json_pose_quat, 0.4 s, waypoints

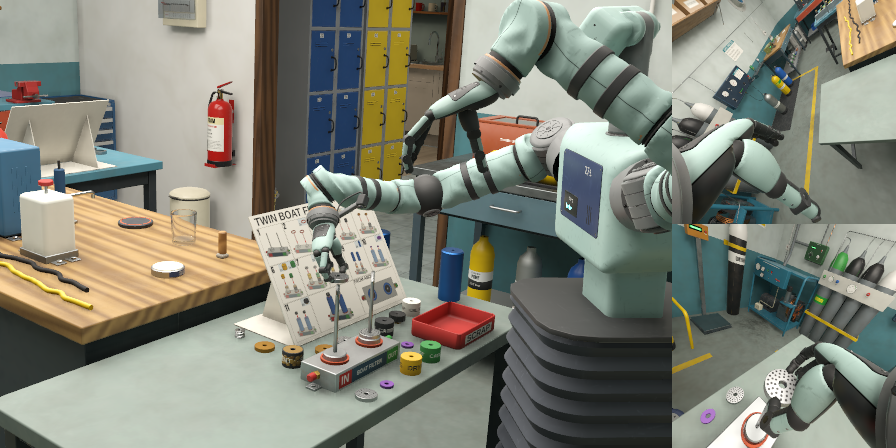R 517 -64 206, -37 20 -91, 48 88 0, 24, tips 14 14 91, 13 64 92, 5 38 52. L 428 385 523, 0 0 -100, -100 0 0, 81, tips 13 10 103, 18 -89 104, 3 -90 105. Base. Camera 670 1437 722, -9 -96 -26, -100 8 4
{"right": {"position": [0.517, -0.064, 0.206], "rotation": [0.208, -0.240, -0.947, -0.053], "gripper": 0.024, "thumb": [0.014, 0.014, 0.091], "index": [0.013, 0.064, 0.092], "middle": [0.005, 0.038, 0.052]}, "left": {"position": [0.428, 0.385, 0.523], "rotation": [0.000, 0.707, -0.707, 0.001], "gripper": 0.081, "thumb": [0.013, 0.010, 0.103], "index": [0.018, -0.089, 0.104], "middle": [0.003, -0.090, 0.105]}, "base": [0.000, 0.000, 0.000]}

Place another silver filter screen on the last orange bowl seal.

{"right": {"position": [0.515, -0.063, 0.195], "rotation": [0.210, -0.243, -0.945, -0.055], "gripper": 0.009, "thumb": [0.014, 0.019, 0.090], "index": [0.014, 0.058, 0.091], "middle": [0.005, 0.037, 0.053]}, "left": {"rotation": [0.001, 0.707, -0.707, 0.000]}}
